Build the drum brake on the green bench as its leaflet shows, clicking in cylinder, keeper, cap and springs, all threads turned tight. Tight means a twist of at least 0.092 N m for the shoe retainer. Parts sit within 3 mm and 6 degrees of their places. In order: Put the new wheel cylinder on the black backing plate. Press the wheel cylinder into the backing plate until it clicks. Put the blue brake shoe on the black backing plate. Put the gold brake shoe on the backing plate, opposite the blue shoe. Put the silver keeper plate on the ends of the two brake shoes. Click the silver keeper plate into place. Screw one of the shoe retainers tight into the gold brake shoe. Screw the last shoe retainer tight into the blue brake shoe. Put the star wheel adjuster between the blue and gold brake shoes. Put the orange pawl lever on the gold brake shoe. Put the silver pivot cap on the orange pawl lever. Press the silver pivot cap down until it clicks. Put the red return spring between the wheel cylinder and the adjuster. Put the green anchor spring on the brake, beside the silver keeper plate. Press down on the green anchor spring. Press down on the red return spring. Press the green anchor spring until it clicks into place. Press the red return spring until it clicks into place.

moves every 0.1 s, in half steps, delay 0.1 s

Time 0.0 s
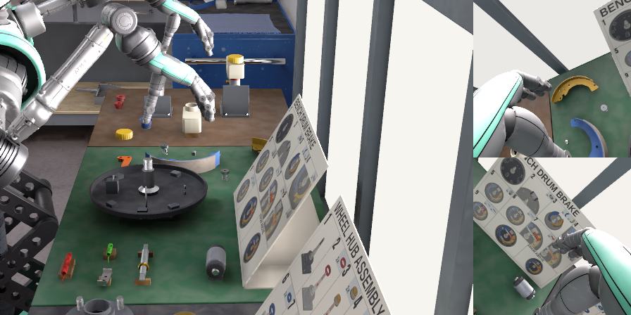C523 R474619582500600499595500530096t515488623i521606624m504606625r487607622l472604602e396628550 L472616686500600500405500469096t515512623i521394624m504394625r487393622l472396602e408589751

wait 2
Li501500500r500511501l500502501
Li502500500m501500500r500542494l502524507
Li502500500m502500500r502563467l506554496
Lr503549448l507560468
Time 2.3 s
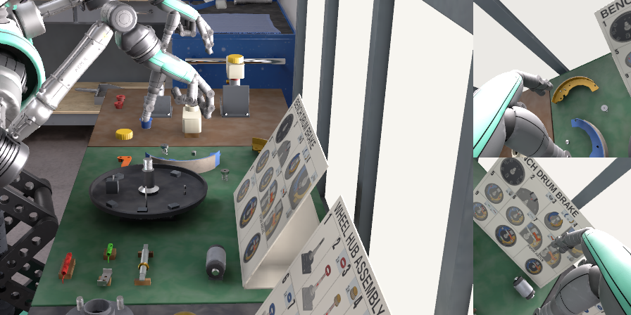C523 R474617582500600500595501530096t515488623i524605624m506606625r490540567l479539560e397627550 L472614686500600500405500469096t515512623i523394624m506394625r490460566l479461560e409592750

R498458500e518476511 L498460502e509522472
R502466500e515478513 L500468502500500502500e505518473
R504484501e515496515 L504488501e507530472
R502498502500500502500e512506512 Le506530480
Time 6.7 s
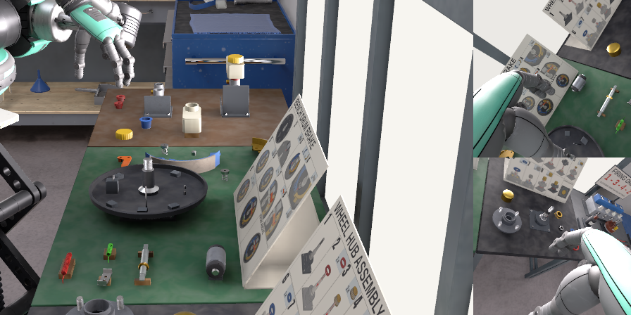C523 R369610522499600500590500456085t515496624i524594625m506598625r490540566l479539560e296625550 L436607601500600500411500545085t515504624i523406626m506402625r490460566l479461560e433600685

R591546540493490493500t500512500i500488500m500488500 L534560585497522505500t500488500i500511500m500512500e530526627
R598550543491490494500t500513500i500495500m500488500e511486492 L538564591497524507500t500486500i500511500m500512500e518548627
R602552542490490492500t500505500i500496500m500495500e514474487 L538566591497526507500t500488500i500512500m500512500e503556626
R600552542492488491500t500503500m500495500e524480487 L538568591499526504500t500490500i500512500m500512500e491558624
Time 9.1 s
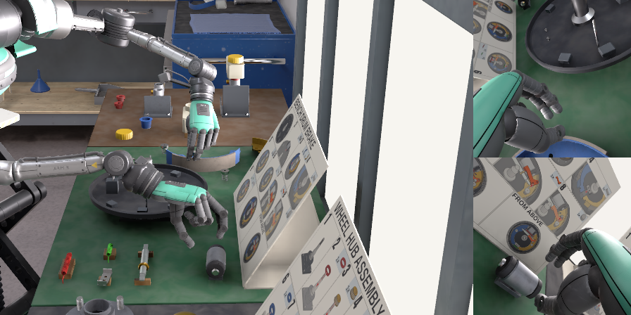C523 R489679569535590474593465504046t515516624i524578625m506578625r490540566l478539560e365644579 L474685692481598501476494597015t515468625i523438626m506439625r490460566l479461560e416620767

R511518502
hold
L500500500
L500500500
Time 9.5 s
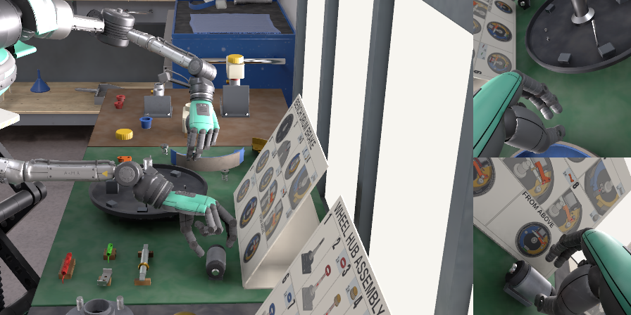C523 R493684570536590474593464504046t515516624i524578625m506578625r490540566l478539560e369642581 L474685692482598502476494597015t515468625i523438626m506439625r490460566l479461560e416620767

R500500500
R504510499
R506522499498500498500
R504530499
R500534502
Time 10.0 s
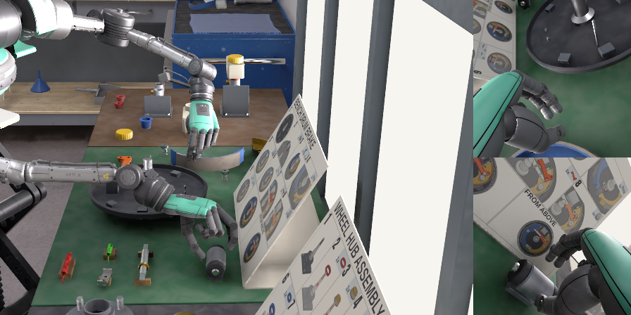C523 R494686570536589473593464505046t515516624i524578625m506578625r490540566l478539560e370642583 L474685692482598502476494597015t515468625i523438626m506439625r490460566l479461560e416620767

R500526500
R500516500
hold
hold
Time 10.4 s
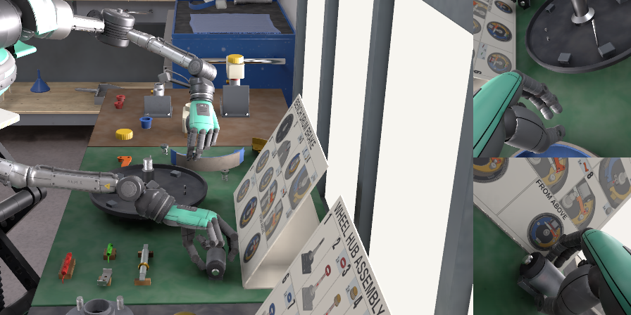C523 R494691570536589473593464505046t515516624i524578625m506578625r490540566l478539560e371643585 L474685692482598502476494597015t515468625i523438626m506439625r490460566l479461560e416620767

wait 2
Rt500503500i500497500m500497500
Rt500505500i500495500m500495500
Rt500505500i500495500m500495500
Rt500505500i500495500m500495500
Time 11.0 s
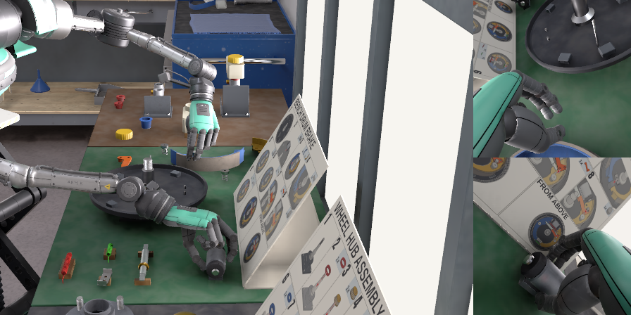C523 R494692570536589473593464505039t515519624i524574625m506574625r490540566l478539560e371643585 L474685692482598502476494597015t515468625i523438626m506439625r490460566l479461560e416620767

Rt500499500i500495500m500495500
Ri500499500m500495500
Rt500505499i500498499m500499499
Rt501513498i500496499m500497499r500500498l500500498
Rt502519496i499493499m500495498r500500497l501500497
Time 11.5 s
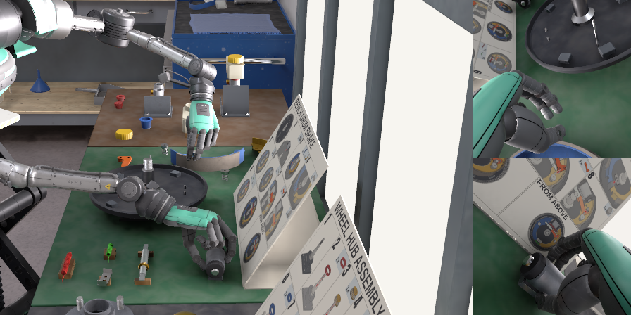C523 R494692570536589473593464505036t515519624i524571625m506570626r490540566l478539560e371643585 L474685692482598502476494597015t515468625i523438626m506439625r490460566l479461560e416620767

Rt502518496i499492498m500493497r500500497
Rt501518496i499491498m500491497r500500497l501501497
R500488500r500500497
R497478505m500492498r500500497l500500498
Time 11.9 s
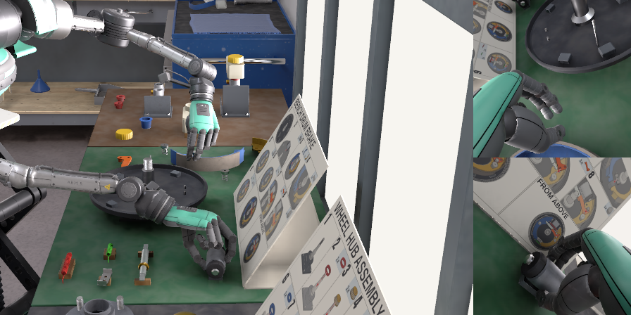C523 R494692570536589473593464505033t515522624i524570625m506570625r490540563l479539556e371643585 L474685692482598502476494597015t515468625i523438626m506439625r490460566l479461560e416620767

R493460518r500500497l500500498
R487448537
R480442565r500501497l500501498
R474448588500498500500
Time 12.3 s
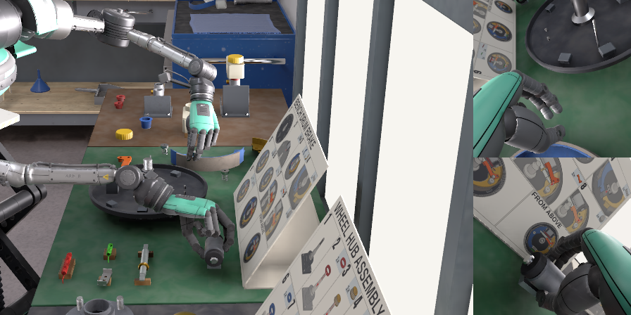C523 R492685574536589473593464505033t515522624i524570625m507570625r490540559l479540554e368644583 L474686692481598502476494597015t515468625i523438626m506439625r490460566l479461560e416620767

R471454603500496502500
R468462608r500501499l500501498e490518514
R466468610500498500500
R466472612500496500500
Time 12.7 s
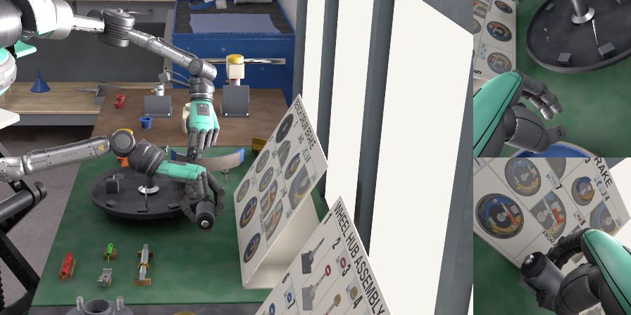C523 R487675594536589473593464506033t515522624i524570625m507570625r490541557l478541552e364649585 L474685692481598502476494597015t515468625i523438626m506439625r490460566l479461560e416620767

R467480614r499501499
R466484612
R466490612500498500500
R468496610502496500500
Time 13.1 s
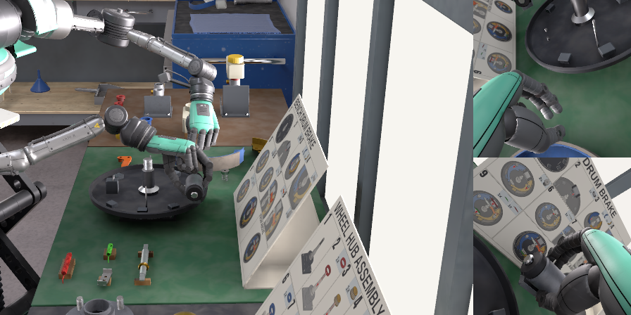C523 R480671618537589474593464507033t515522624i524570625m507570625r490542556l478542551e364654592 L474686692481598502476494597015t515468625i523438626m506439625r490460566l479461560e416620767

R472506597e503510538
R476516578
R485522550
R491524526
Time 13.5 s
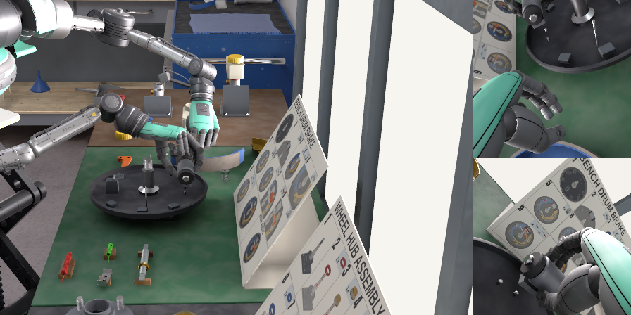C523 R474672638538589475592463509033t515522624i524570625m507570625r490542556l478542551e364657601 L474685692482598502476494597015t515468625i523438626m506439625r490460566l479461560e416620767

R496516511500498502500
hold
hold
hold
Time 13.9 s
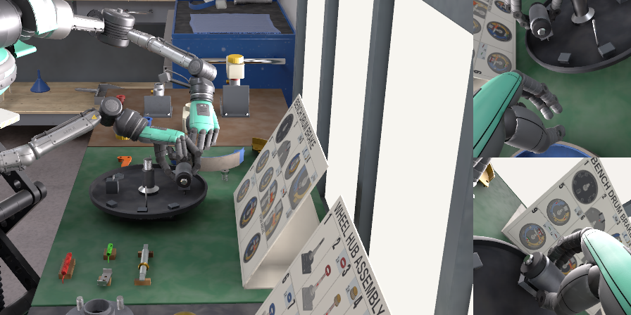C523 R473676642537589475593464509033t515522624i524570625m507570625r490542556l478542551e364658603 L474686692482598502476494597015t515468625i523438626m506439625r490460566l479461560e416620767

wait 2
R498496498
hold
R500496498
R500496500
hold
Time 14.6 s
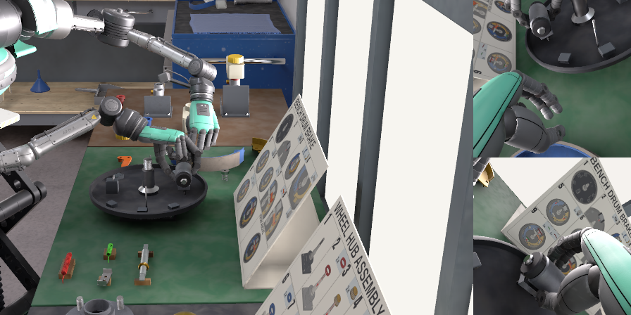C523 R473676642537590476593464509033t515522624i524570625m507570625r490542556l478542551e364658603 L474686692482598502476494597015t515468625i523438626m506439625r490460566l479461560e416620767

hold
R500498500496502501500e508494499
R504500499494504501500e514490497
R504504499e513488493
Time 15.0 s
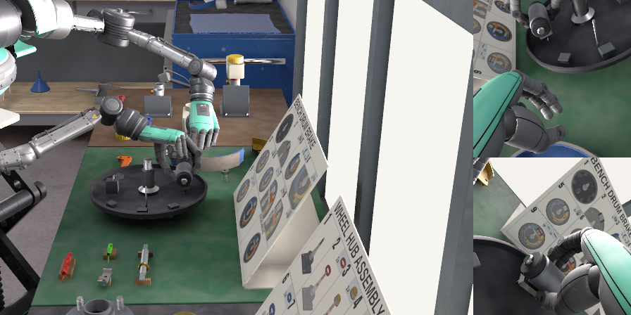C523 R473676642537589474593464509033t515522624i524570625m507570625r490542556l478542551e364657603 L474686692482598502476494597015t515468625i523438626m506439625r490460566l479461560e416620767

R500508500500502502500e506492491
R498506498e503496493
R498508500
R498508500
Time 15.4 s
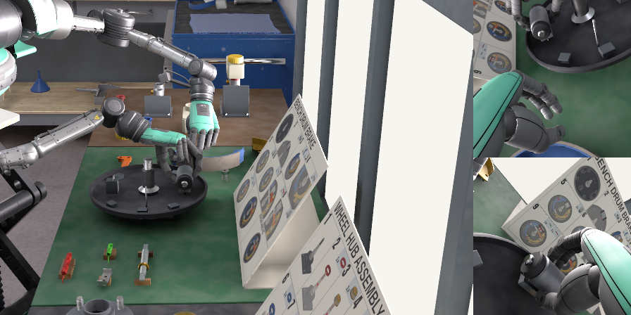C523 R474678641536589473593465508033t515522624i524570625m507570625r490542556l478542551e366656601 L474686692482598502476494597015t515468625i523438626m506439625r490460566l479461560e416620767

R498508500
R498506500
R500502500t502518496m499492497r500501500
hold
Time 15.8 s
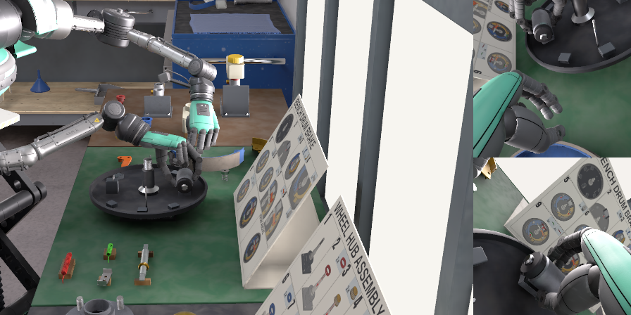C523 R474680642536589473593465508033t515522624i524570625m507570625r490542556l478542551e365656601 L474686692482598502476494597015t515468625i523438626m506439625r490460566l479461560e416620767

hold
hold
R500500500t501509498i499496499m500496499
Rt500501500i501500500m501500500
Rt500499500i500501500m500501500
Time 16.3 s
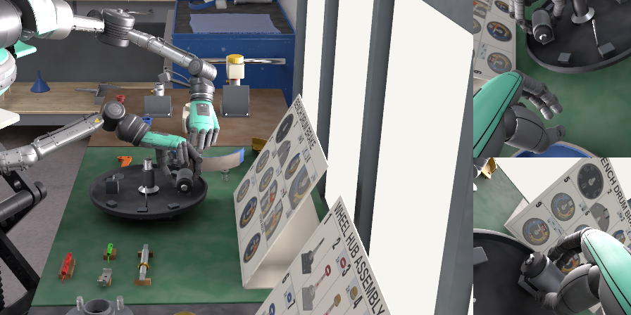C523 R474680641536589473593465508033t516521624i524570625m506569625r490543556l478542551e365656602 L474685692482598502476494597015t515468625i523438626m506439625r490460566l479461560e416620767

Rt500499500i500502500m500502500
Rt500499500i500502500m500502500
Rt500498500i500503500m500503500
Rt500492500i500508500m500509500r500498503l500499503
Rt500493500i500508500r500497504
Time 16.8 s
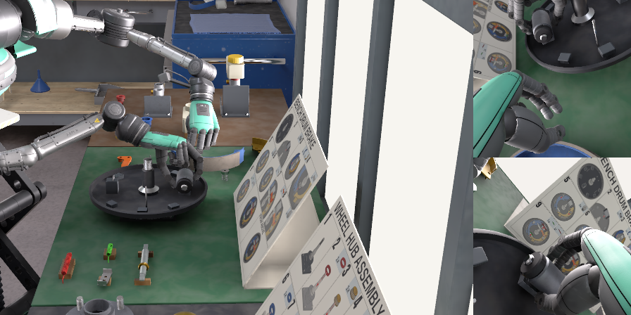C523 R474680642536589473593465508041t516518625i524574625m506573625r490543556l478542551e365656602 L474685692482598502476494597015t515468625i523438626m506439625r490460566l479461560e416620767

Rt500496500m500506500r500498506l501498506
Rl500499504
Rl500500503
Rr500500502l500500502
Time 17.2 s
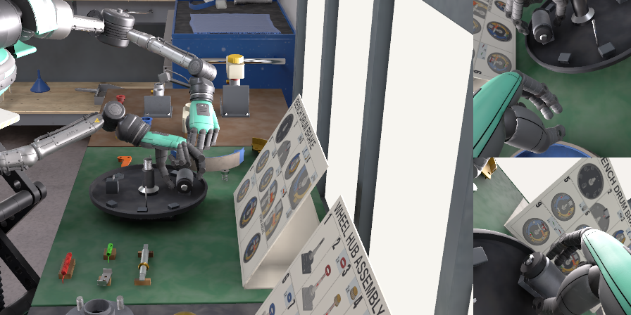C523 R474680642536589473593465508053t515512625i524581625m506581625r490540563l478540557e366656602 L474685692482598502476494597015t515468625i523438626m506439625r490460566l479461560e416620767

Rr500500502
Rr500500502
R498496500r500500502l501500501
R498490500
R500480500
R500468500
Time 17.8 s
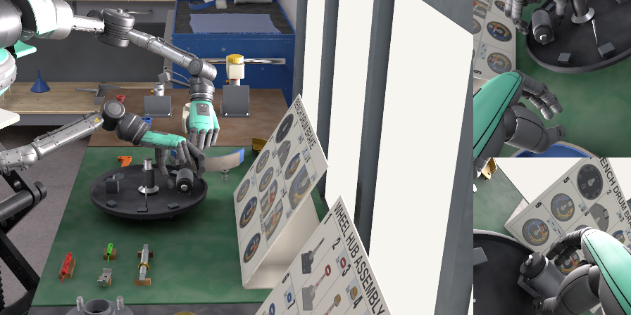C523 R474679642536589473593465508053t515512625i524581625m506581625r490540566l479540559e366656602 L474685692482598502476494597015t515468625i523438626m506439625r490460566l479461560e416620767

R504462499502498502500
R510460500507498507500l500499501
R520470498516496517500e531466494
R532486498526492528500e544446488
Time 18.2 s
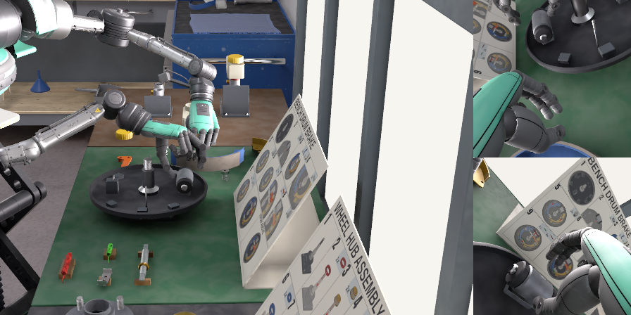C523 R475672642534591475594467508053t515512625i524581625m506581625r490540566l479539559e368654601 L474685692482598502476494597015t515468625i523438626m506439625r490460566l479461560e416620767

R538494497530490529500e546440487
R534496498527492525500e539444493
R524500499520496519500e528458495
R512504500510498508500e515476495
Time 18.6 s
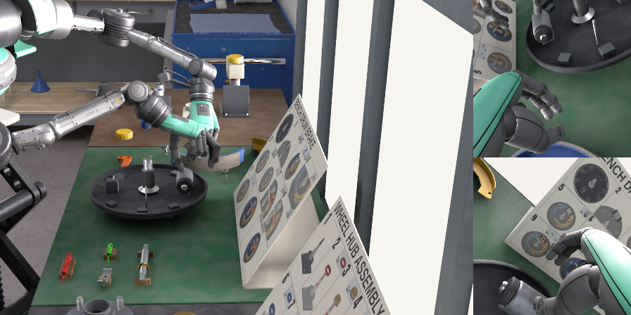C523 R481671642516599495598484509053t515512625i524581625m506581625r490540566l479539560e377642599 L474686692482598502476494597015t515468625i523438626m506439625r490460566l479461560e416620767

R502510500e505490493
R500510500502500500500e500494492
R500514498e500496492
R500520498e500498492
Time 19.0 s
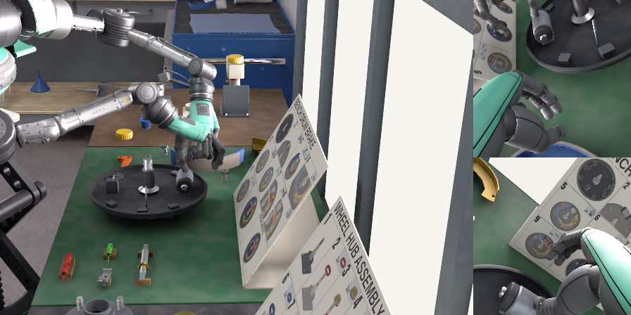C523 R482671642513599500599488509053t515512624i524581625m506581625r490540566l479539560e379638598 L474685692482598502476494597015t515468625i523438626m506439625r490460566l479461560e416620767

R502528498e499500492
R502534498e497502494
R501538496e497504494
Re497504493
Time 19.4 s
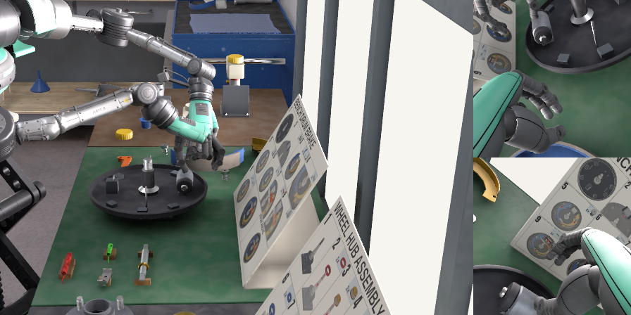C523 R482672643512599500599488509054t514512624i524581625m506581625r490540566l479539560e380636597 L473685692482598502476494597015t515468625i523438626m506439625r490460566l479461560e416620767

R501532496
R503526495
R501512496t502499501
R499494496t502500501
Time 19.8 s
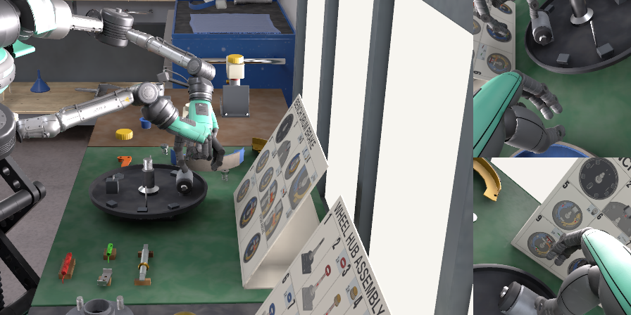C523 R482672643511599500599489509053t514513624i524581625m506581625r490540566l479539560e381635596 L473685692482598502476494597015t515468625i523438626m506439625r490460566l479461560e416620767

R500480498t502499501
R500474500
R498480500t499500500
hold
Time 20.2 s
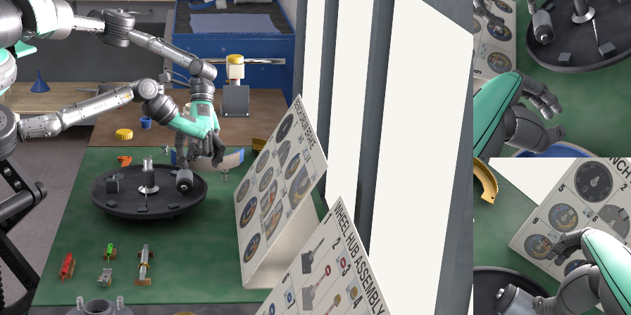C523 R483669642512599500599488509054t516512625i524581625m506581625r490540566l479539560e380634595 L474686692481598502476494597015t515468625i523438626m506439625r490460566l479461560e416620767

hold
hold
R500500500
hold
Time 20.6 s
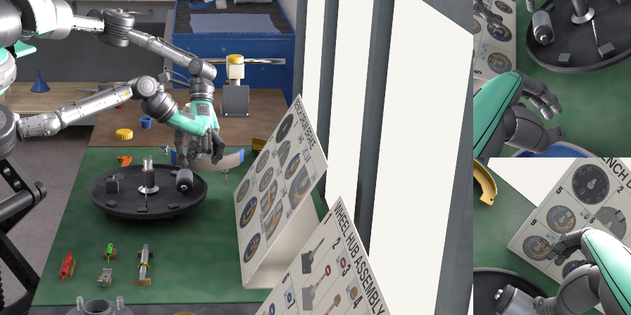C523 R482668642513599500599487509053t515512625i524581625m506581625r490540566l479539560e380634595 L474685692482598502476494597015t515468625i523438626m506439625r490460566l479461560e416620767

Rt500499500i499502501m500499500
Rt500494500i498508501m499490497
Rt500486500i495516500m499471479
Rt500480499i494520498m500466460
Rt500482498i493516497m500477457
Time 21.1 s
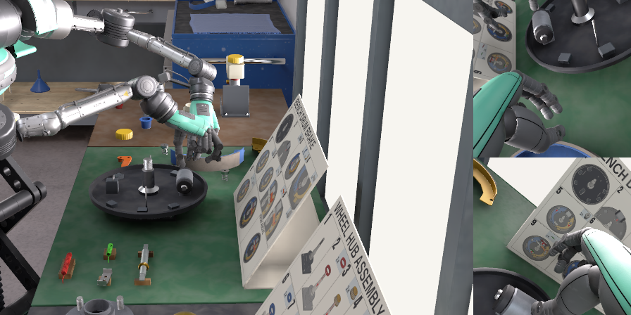C523 R482668642513599500599487509058t515503625i520594626m505558611r490540566l479539560e380634595 L474685692482598502476494597015t515468625i523438626m506439625r490460566l479461560e416620767

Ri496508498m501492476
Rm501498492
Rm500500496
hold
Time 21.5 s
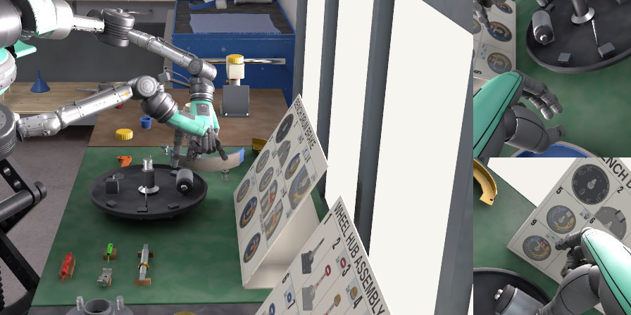C523 R482668642513599500599487509071t515488623i515606624m506543578r490540566l479539560e380634595 L474685692482598502476494597015t515468625i523438626m506439625r490460566l479461560e416620767

hold
hold
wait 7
R490500480498494500500t500509502i499491502 L509486502
R477504455498486500500t500514502i499485502 L520474508
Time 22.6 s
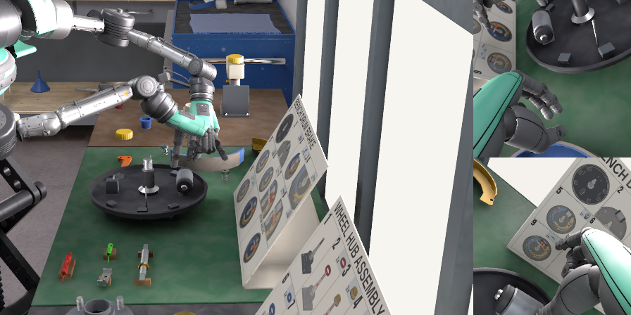C523 R482668642513599500599488510071t515489623i515605624m506544575r490540566l479539560e380634595 L474685692481598502476494597015t515468625i523438626m506439625r490460566l479461560e416620767

R464508429494474501500t500514501i500484501e464504429 L539474515
R457510412492460501500t500510500i500489500 L557484520500502500500
R450510399490450502500t500508499i500490499 L561500521
R445514392488444502500t500509500i500496500 L555514520
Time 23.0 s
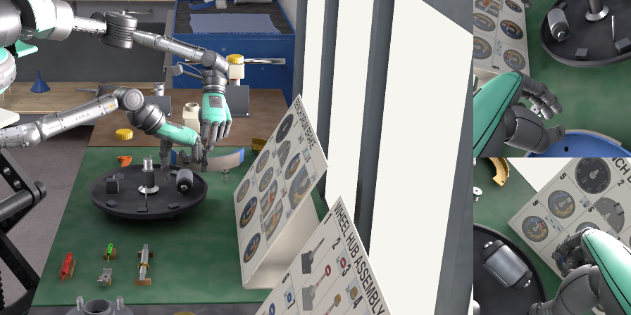C523 R474670626512599497594489532045t515505625i515587625m506544575r490540566l479539560e373635582 L484681696481598501477494597015t515468625i523438626m506439625r490460566l479461560e419621763

R444514388488442500500t500504500i500496500 L535520514500500500500
R442516389490442500500t500504500 L518520509
R442518389489444498500t500501500i500496500m500500499l500501499 L507512503
R442520387489444496500t500507499i501491499m500500497r500500498l500501498
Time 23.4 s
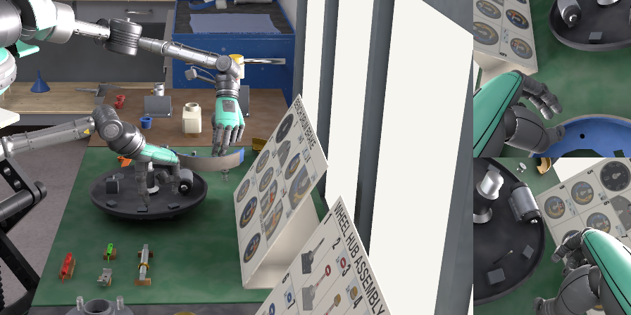C523 R462673603514599494573494569036t515512625i515581625m506544575r490540566l479539560e361634566 L490685699481598501477494597015t515468625i523438626m506439625r490460566l479461560e423625757

R442522387489442496500t500499500i500499500m501500500r500501500l501500500
R442524389489442496500t500499500i500503500m500500501r500500501
R444528388489442494500t500498500r500500501l500500501
R445534392491444494500
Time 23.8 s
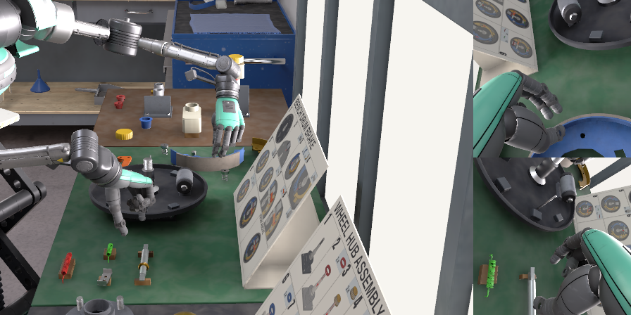C523 R450678580520598493538499592034t515513624i515579625m506544574r490540566l479539559e352634559 L490685698481598502477494597015t515468625i523438626m506439625r490460566l479461560e423625757

R452538407495454495500
R462538426495468495500e497494494
R475536452498484498500e497496496
R487530472498494500500
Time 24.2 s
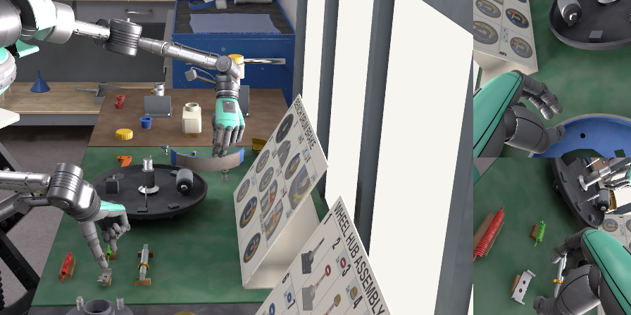C523 R440686562526596496510502600034t515513624i515581625m506544574r490540566l478539560e349633558 L490685698481598502477494597015t515468625i523438626m506439625r490460566l479461560e423625757

R494520491
hold
hold
hold
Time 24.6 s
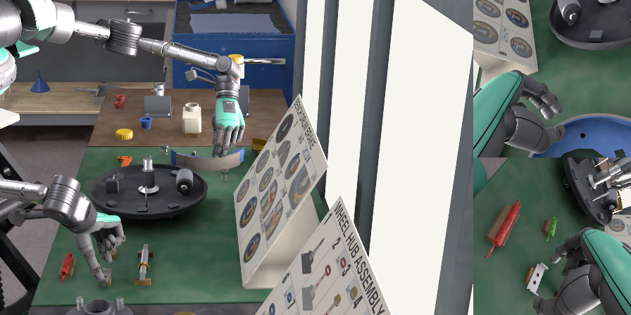C523 R439689560526597496508502600034t515513624i515581625m506544574r490540566l478539560e349633558 L490685698481598502477494597015t515468625i523438626m506439625r490460566l479461560e423625757

L496508503
L494516503500500498500
L494522503
L496524503
L498518500
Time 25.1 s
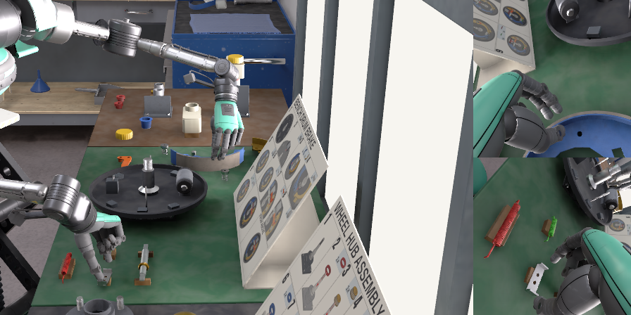C523 R439689560526597496508502600034t515513624i515581625m506544574r490540566l478539560e349633558 L490688699482598501477494597015t515468625i523438626m506439625r490460566l479461560e422626758

L500510498
L500506500
L500502500
hold
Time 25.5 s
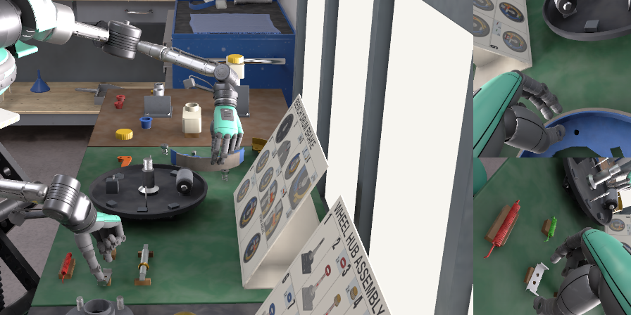C523 R439689560526597496508502600034t515513624i515581625m506544574r490540566l478539560e349633558 L489691699482598501477494597015t515468625i523438626m506439625r490460566l479461560e422627757

hold
Lt500496500i500503500m500502501
Lt500494500i500506500m500504501
Lt500494500i500506500m500505500
Lt500494500i500506500m500506500
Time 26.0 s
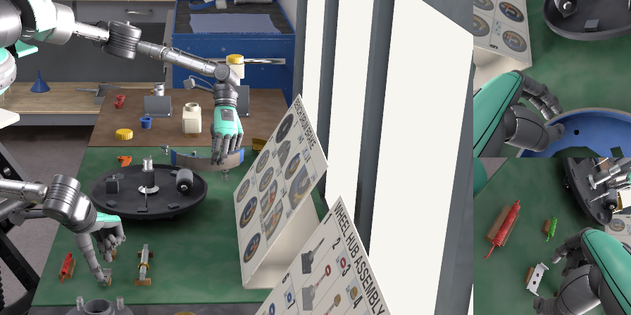C523 R439689560526597496508502600034t515513624i515581625m506544574r490540566l478539560e349633558 L489691699482598501477494597009t515465625i524441626m506440626r490460566l479461560e422627757

Lt500500499i500506500m500506500
Lt500498499i500503499m500501499
Lt502478492i498510496m500508495r500500499l500500499
Lt505460480i496517491m499515490r500500497l500500497
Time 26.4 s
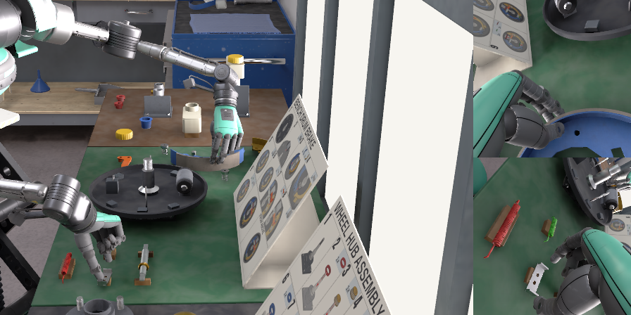C523 R439689560526597496508502600034t515513624i515581625m506544574r490540566l478539560e349633558 L489691699482598501477494597004t515465625i524446626m506445626r490460566l479461560e422627757

Lt508451467i494524486m498522486l501500497
L500488500t508453468r500500497
L498476500500504500500t508453468i491522488r500500497l501499498
L497464496500518500500t509453469i493524487l501500498
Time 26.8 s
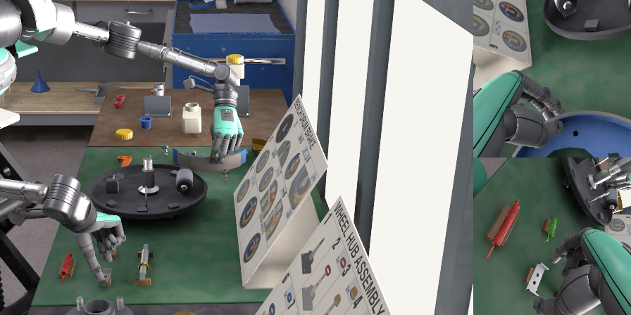C523 R439689560526597496508502600034t515513624i515581625m506544574r490540566l478539560e349633558 L489691699482598502477494597000t514461624i524447625m507445625r490460563l479461557e422627757

L493456493500532500500r500500497l500500498
L490452490500546500500
L486454488500558502500r500499497l500500498
L481458485500564502500
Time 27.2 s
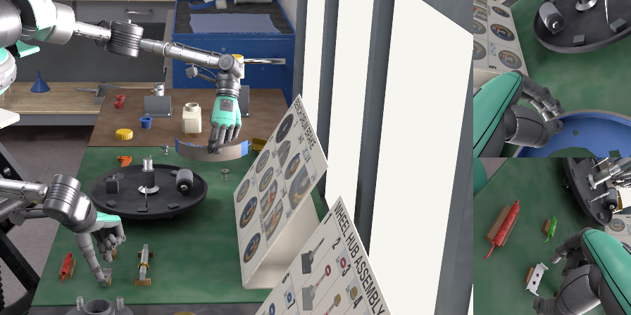C523 R439689560526597496508502600034t515513624i515581625m506544574r490540566l478539560e349633558 L488683698483598505498495600000t515460624i524447625m506446625r490460559l479460554e425625754

L476460482502564500500r500499498l500499498
L474462481502564500500e525484461
L472464479500564502500e523484461
L470466479500564502500r499499499l500499499e519488462
